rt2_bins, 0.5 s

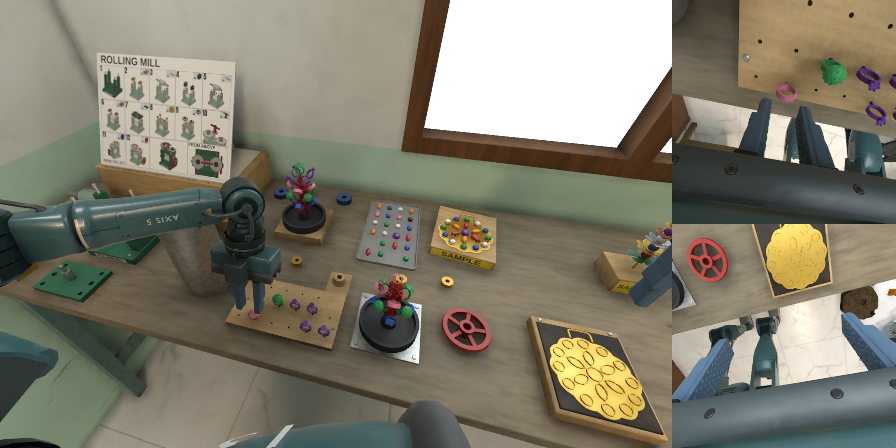R 377 -299 286, 0 0 -100, 0 -100 0, 110. L 372 265 67, -28 -1 -96, 2 -100 0, 26. Base. Head 16 41. Camera 110 23 546, 72 20 -66, 27 -96 0

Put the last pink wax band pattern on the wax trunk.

0 128 128 128 128 128 128 0 127 128 108 128 128 128 195 128 128 128 128 128
